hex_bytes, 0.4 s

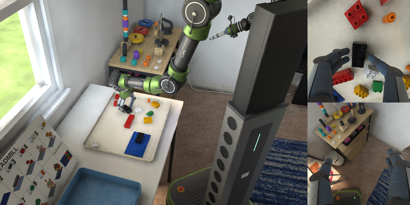R 449 838 1694, -33 69 65, 89 0 45, 126, tips 0 -75 146, 12 74 147, -12 74 147. L -116 1138 1346, -2 100 -2, 71 2 71, 43, tips 0 31 146, 12 -30 147, -12 -30 147. Base. Camera 1166, 2 63 78, 100 -4 0

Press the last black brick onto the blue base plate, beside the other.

8008008008008008000008008008008008008008008008008007FA807800800800BDA8007BC7FD80083E7FF80083E7FF800800800
